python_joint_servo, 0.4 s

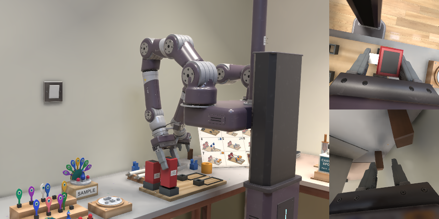R joints 0 87 0 70 88 -37 -33, 590 -323 76, 33 -61 -72, 89 46 1, 36. L joints -5 48 31 112 7 18 -2, 216 165 132, -48 1 -87, -1 100 1, 63. Torso joints 854. Base. Camera -815 1225 509, 71 -70 -10, -70 -71 2
right.servo_j([-0.002, 1.524, 0.008, 1.214, 1.533, -0.653, -0.573])
right.gripper.move(0.036)
left.servo_j([-0.095, 0.833, 0.539, 1.960, 0.127, 0.314, -0.027])
left.gripper.move(0.063)
torso.move(0.854)
base.move(0.000, 0.000, 0.000)

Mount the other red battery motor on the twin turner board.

right.servo_j([-0.003, 1.525, 0.007, 1.213, 1.535, -0.653, -0.575])
left.servo_j([-0.101, 0.895, 0.550, 1.908, 0.137, 0.294, -0.038])
left.gripper.move(0.052)
